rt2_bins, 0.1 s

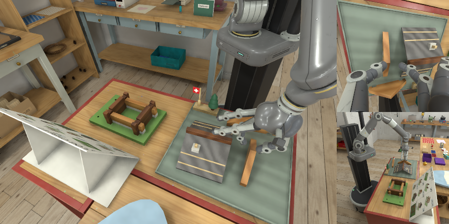R 433 430 118, 16 -16 -97, 53 -82 23, 30, tips 0 -28 176, 30 122 159, 0 26 178, -30 124 157. Camera 817 610 633, -32 -62 -71, -86 51 -5

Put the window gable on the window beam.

0 126 129 125 128 129 128 205 128 128 128 128 128 128 128 128 128 128 128 128
